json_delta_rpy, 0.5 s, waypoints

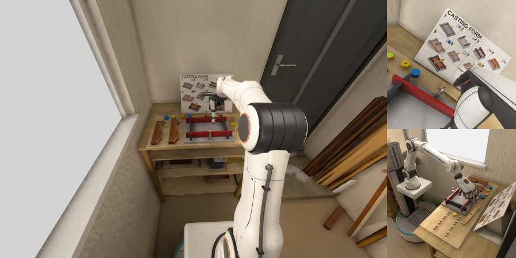R 764 -4 98, 1 2 -100, 100 -2 1, 100, tips 22 -16 175, 22 149 176, 9 62 106, -14 57 94, -30 55 85. Camera 26 153 601, 76 -3 -65, -4 -100 0

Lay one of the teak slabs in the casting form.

{"arm": {"position": {"x": -6.1, "y": 35.7, "z": 45.4}, "rotation": {"roll": 0.0, "pitch": 0.0, "yaw": 8.7}, "grip": 0.49, "thumb": {"thumb_x": 0.2, "thumb_y": 22.1, "thumb_z": 1.4}, "index": {"index_x": 0.0, "index_y": -26.6, "index_z": 2.0}, "middle": {"middle_x": 0.5, "middle_y": -0.1, "middle_z": -0.7}, "ring": {"ring_x": -0.1, "ring_y": 0.1, "ring_z": 0.1}, "little": {"little_x": 0.4, "little_y": -0.1, "little_z": 0.0}}}
